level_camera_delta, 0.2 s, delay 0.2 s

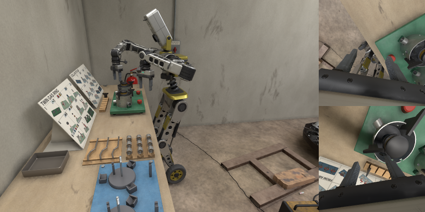R -347 400 1488, 0 100 0, 73 0 -68, 62. L -88 366 1149, 0 100 0, -82 0 58, 71. Base. Camera 571, 0 40 92, 100 -1 0

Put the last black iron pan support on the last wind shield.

R448529475500447501500 L500500500 B500500500
